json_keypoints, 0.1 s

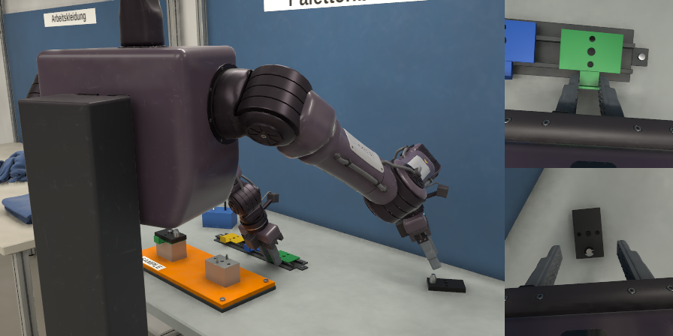R 609 -384 77, 12 -44 -89, -97 -26 0, 70. L 564 19 21, 42 -16 -90, -35 -94 0, 23. Base. Camera -682 -588 605, 86 46 -23, 46 -89 -3
{"right": {"points": [594.7, -331.9, 184.2, 652.4, -372.5, 77.3, 565.5, -395.7, 77.0]}, "left": {"points": [514.1, 37.9, 128.0, 556.6, -1.3, 20.5, 571.8, 39.5, 20.5]}, "base": [0.0, 0.0, 0.000]}

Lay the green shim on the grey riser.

{"right": {"points": [594.5, -331.8, 184.3, 652.3, -372.4, 77.4, 565.4, -395.6, 77.1]}, "left": {"points": [506.9, 40.0, 155.1, 553.8, 11.7, 47.9, 560.8, 30.5, 47.9]}, "base": [0.2, 0.1, 0.000]}
